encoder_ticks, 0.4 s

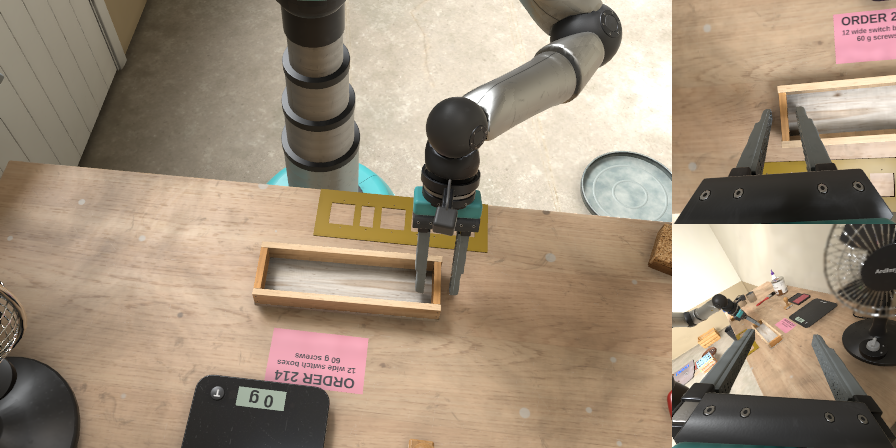R joints 9 61 21 87 -54 86 -37, 402 -326 274, 43 86 -28, 75 -51 -43, 80. L joints 28 50 -38 115 -141 84 45, 436 227 31, 41 2 -91, 2 -100 -1, 33. Torso joints 306. Camera 850 158 834, -52 -8 -85, -13 99 -2
2145,2740,2282,3036,1438,3024,1631,80,2369,2617,1612,3356,445,3009,2554,33,306

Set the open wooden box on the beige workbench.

2145,2740,2282,3036,1438,3024,1631,80,2369,2617,1612,3356,445,3009,2554,0,306
